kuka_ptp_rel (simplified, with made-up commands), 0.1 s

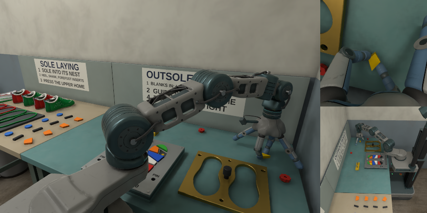R joints 15 25 64 40 0 76 -15, 630 -391 18, 0 0 -100, 90 -43 0, 24, tips 0 -22 157, 122 0 140, 0 21 157, -123 0 139. Torso joints 516. Base. Camera -138 -315 450, 84 42 -34, 44 -90 0

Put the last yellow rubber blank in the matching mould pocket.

GRIP(7.7)
SET_index({index_x -1.4, index_y 0.0, index_z 1.2})
SET_ring({ring_x 1.1, ring_y 0.0, ring_z 1.0})
